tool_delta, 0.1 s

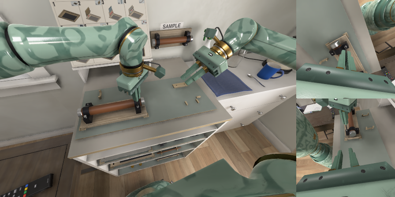R 146 262 321, -71 66 -24, -33 -1 95, 20. L -46 313 276, 0 100 1, -48 1 -88, 4. Base. Head -20 49. Camera 445, 0 76 65, 100 0 0

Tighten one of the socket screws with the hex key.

R500500500 L499500500500499548496 B500500500
